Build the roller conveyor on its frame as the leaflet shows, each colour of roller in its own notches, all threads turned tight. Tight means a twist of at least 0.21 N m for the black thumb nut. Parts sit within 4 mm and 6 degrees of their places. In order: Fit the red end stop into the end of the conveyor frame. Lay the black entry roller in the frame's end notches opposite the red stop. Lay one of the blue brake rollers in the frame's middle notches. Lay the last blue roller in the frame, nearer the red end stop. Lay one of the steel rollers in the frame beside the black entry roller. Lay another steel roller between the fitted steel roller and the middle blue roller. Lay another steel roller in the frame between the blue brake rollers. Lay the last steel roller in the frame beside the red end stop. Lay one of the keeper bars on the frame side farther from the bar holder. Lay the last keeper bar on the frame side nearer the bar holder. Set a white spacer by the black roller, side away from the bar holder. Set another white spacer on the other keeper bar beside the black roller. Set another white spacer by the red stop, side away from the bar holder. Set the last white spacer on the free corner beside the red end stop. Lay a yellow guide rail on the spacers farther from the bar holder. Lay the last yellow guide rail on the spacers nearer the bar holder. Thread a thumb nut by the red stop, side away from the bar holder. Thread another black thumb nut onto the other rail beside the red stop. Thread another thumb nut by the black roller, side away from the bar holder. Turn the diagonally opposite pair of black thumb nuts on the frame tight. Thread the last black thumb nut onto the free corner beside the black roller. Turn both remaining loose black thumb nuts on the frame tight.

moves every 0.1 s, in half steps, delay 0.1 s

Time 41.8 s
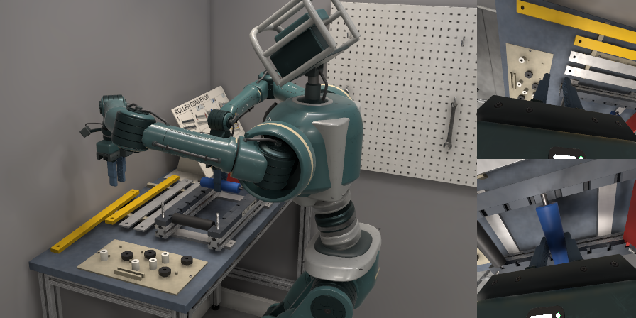C521 R489682652501600500539499592031e527612714 L421660617500600500541500591026e446599546

R490526482
R496518493
R499510498
hold
hold
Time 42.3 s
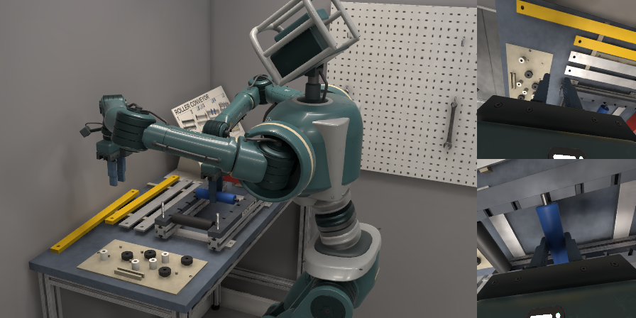C521 R487687648500600500539500592031e524615712 L421660617500600500541500591026e446599546

hold
R500500500
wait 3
R500502500
R503504501500502500500
R503508501
R500510500
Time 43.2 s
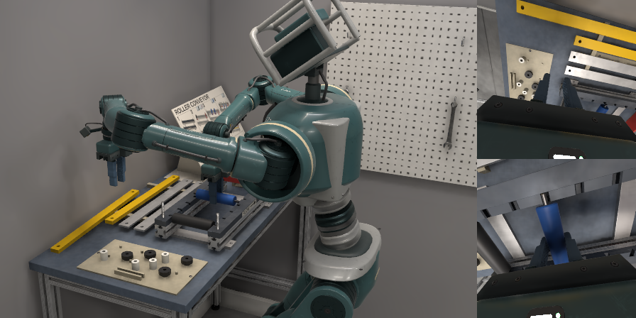C521 R488689649500600500540500592031e524616712 L421660617500600500541500591026e446599546

R500510500
R500508500501500502500
R500508500
R502510499
R502510499
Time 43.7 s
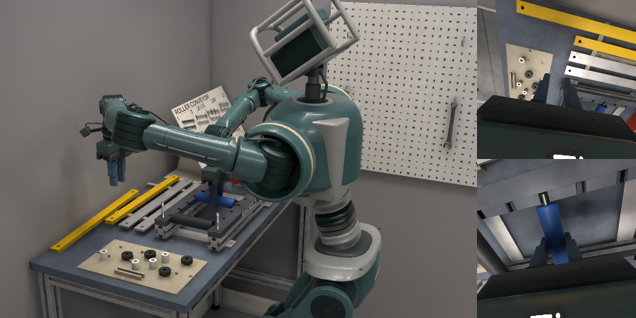C521 R488691649499600501540500592031e524617712 L421660617500600500541500591026e446599546

R500510500
R498508501
hold
hold
R500500500500500500500
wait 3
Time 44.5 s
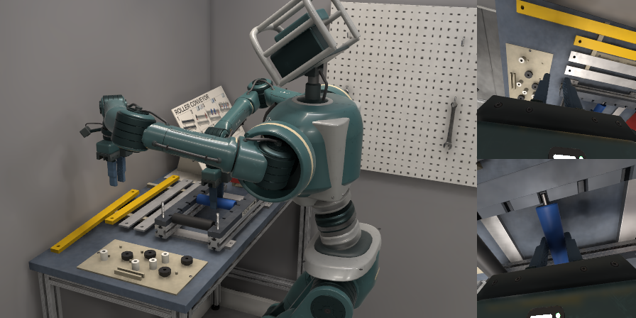C521 R488692648501600500540500592031e523618712 L421660617500600500541500591026e446599546

R500500500500500500510
R500500500500500500507
hold
hold
R500492500
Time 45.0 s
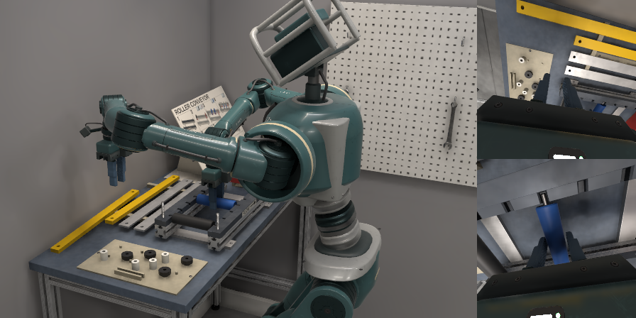C521 R488692648501600500540500592038e523618712 L421660617500600500541500591026e446599546

R498470501501500502500
R500444504
R504422511
R511416528
R525430554
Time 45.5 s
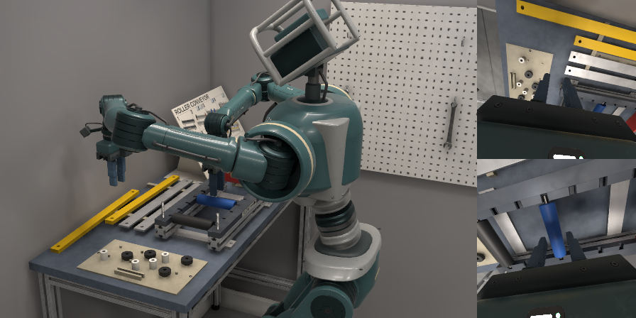C521 R489677651500600501540500592038e528610714 L421660617500600500541500591026e446599546

R537456580
R545486594e606496540
R547504597
R547510597
R547512597
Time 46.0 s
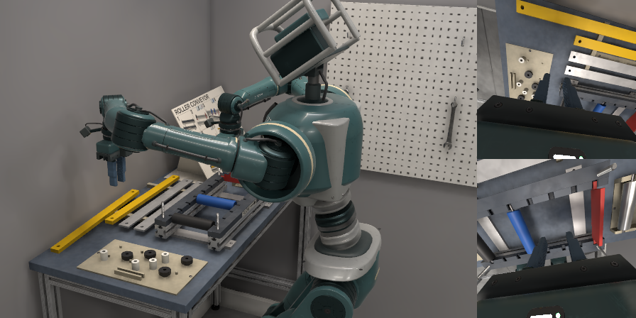C521 R500673675500600500540500592038e557610724 L421660617500600500541500591026e446599546

R548514599
R546514600
R547512597
R547512597
R545512598
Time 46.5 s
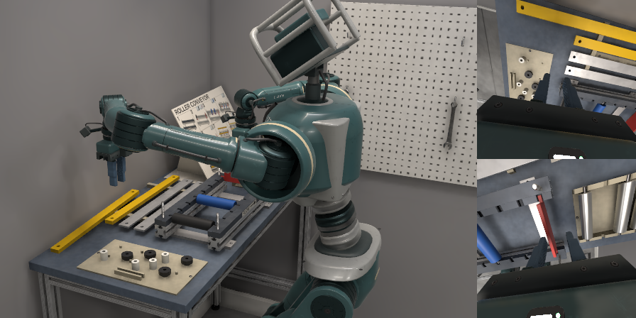C521 R512676702500600500540500591038e584616724 L421660617500600500541500591026e446599546

R545512598
R545512598
R546512600
R548512599
R547512597
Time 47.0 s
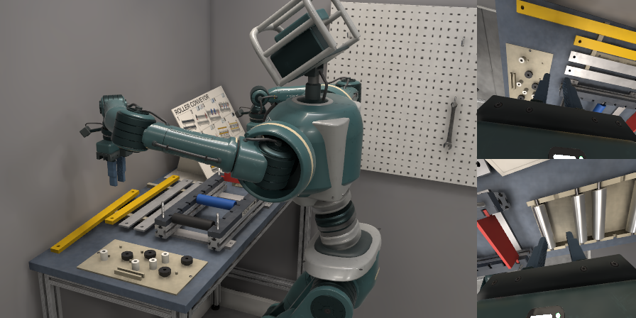C521 R523679726501600500540499591038e597619720 L421660617500600500541500591026e446599546

R545510598
R545510598
R545512598
R544512597
R544512592
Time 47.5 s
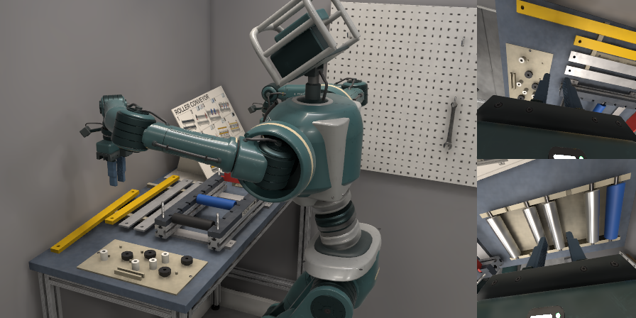C521 R536682752501600500540499591038e602619718 L421660617500600500541500591026e446599546

R539510583
R530508568
R524508555
R523508549
R521510546
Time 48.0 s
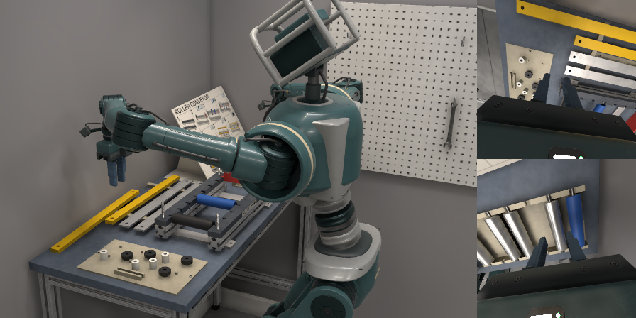C521 R545685773501600500540499592038e597619720 L421660617500600500541500591026e446599546

R520512544
R517514539
R513516527
R508516514
R503510505
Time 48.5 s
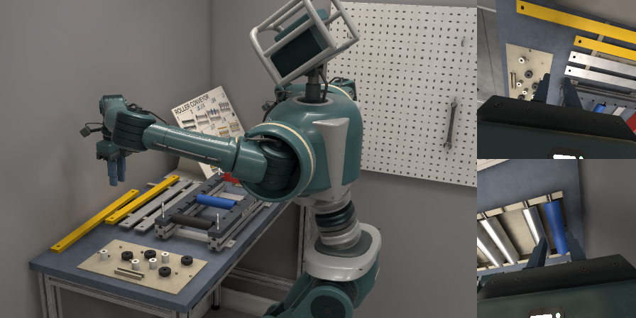C521 R549688781501600500540499592038e593619722 L421660617500600500541500591026e446599546

hold
R500502500
hold
R500500500499500498500
hold
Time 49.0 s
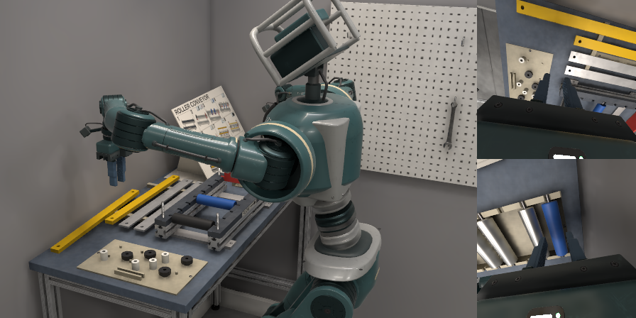C521 R550689781502600500540499592038e592619722 L421660617500600500541500591026e446599546

hold
R500518500
R502538499
R502546499
R500542500
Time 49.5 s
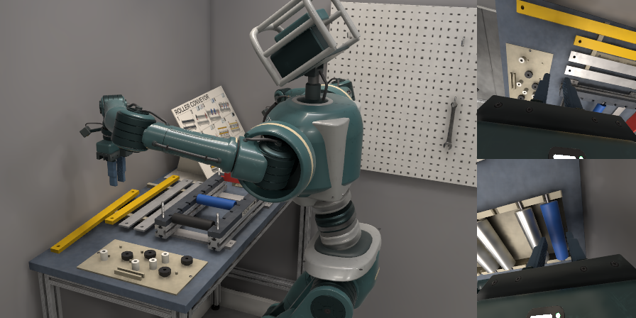C521 R550694781502600500540499592038e591620722 L421660617500600500541500591026e446599546

R500534500
R500522500
R500512500
R500506500
hold
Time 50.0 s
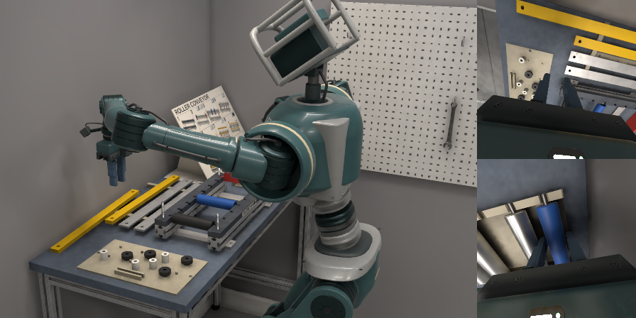C521 R550701781502600500540499592038e589621723 L421660617500600500541500591026e446599546

hold
hold
R500500500500498500462
hold
hold
hold
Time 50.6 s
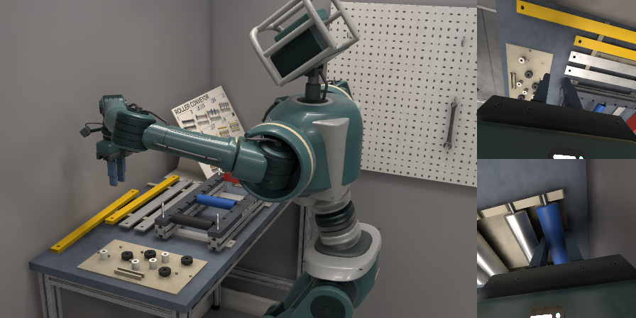C521 R550701781502600500539499592031e589621723 L421660617500600500541500591026e446599546

R499486498
R498462496
R490442482
R479438457
R467448432
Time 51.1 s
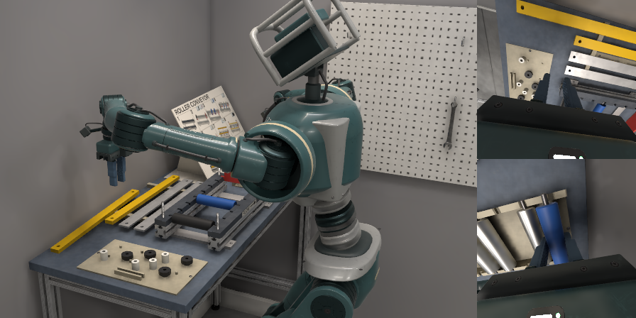C521 R548693779502600500539499592031e592620722 L421660617500600500541500591026e446599546

R459466413
R456478403
R454482400
R452480401
R452482401
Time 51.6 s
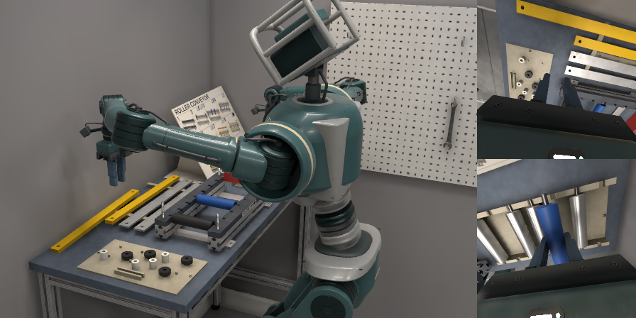C521 R536684752502600501539498592031e601618718 L421660617500600500541500591026e446599546

R451482399
R453482398
R454482400
R452482401
R452480401
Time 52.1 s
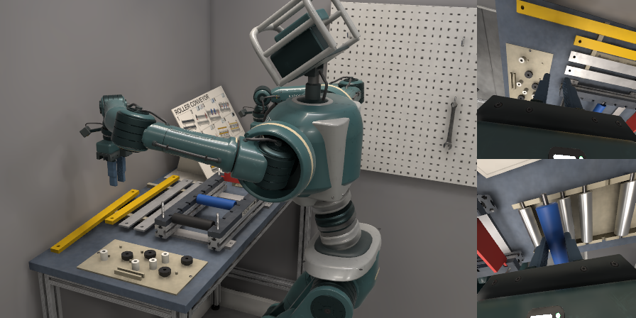C521 R523679725501600501540499592031e597618720 L421660617500600500541500591026e446599546

R452482401
R452482401
R452482401500500500500e433494519 Le500500500
R453480403e423488517
R453478403e415488515
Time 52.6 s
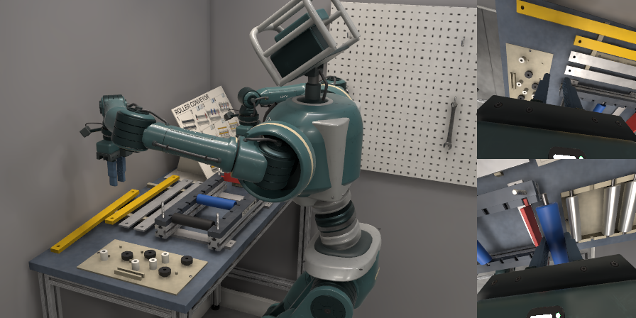C521 R510674699501600501539498592031e581617725 L421660617500600500541500591026e446599546

R454484400e406492511
R452490401e397492504
R456510412
R465544428
R477564451499502503500
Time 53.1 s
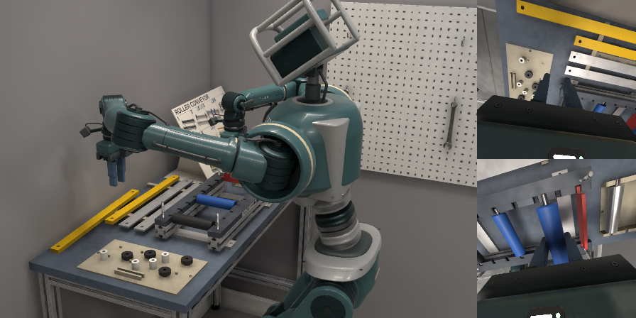C521 R499676675501600501539498592031e554617725 L421660617500600500541500591026e446599546

R489564476
R499548494
R500530500
R500514500
R500506500
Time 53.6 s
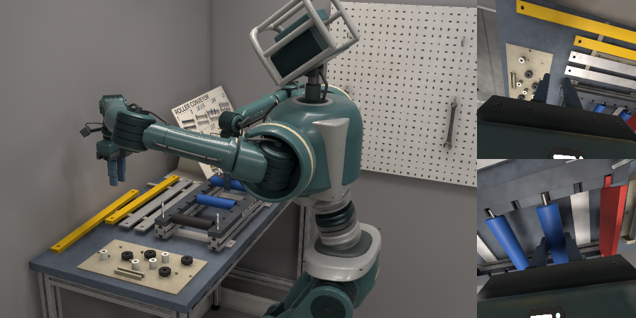C521 R498687671500600501540499592031e551622724 L421660617500600500541500591026e446599546

hold
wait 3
R498502501
R500506500
R500508500499500498500
R500510500
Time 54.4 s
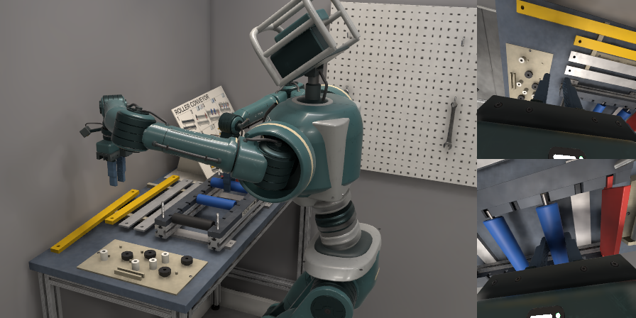C521 R498688671500600501540499592031e551623724 L421660617500600500541500591026e446599546

R500510500
R500510500
R500508500
R500510500
R502510499
